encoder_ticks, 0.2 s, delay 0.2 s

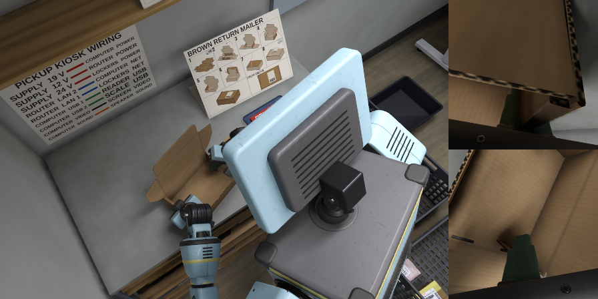R joints 45 31 -44 112 36 -78 103, 489 -119 880, 43 31 -85, 66 53 53, 0. L joints 45 16 -51 99 5 -79 48, 524 72 834, 61 -6 -79, 10 99 0, 9. Torso joints 483. Base. Camera 67 326 2134, 30 -37 -88, -84 -53 -6
2563,2400,1548,3321,2455,1165,3221,0,2555,2231,1462,3177,2107,1155,2591,9,483,0,0,2048

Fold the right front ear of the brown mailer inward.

2644,2486,1496,3414,2611,1045,3028,0,2554,2234,1467,3181,2112,1160,2591,0,482,0,0,2048
